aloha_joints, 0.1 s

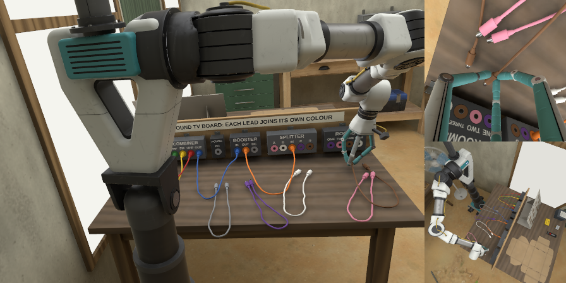R joints 82 59 -115 75 104 -45 -94, 612 -495 33, 20 17 -97, -25 96 12, 9, tips 0 -15 199, 7 6 198, -5 5 197. Torso joints 486. Base. Camera -497 -338 616, 87 29 -40, 27 -96 -11
[1.437, 1.036, -2.011, 1.301, 1.808, -0.782, -1.649, 0.05, 0.000, -0.015, 0.199, 0.007, 0.006, 0.198, -0.005, 0.005, 0.197, 0.486, 0.000, 0.000, 0.000]

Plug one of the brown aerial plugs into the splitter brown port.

[1.535, 1.075, -2.060, 1.517, 1.613, -0.797, -1.432, 0.00, 0.000, 0.000, 0.194, -0.002, -0.005, 0.193, -0.002, -0.006, 0.195, 0.486, 0.000, 0.000, 0.000]
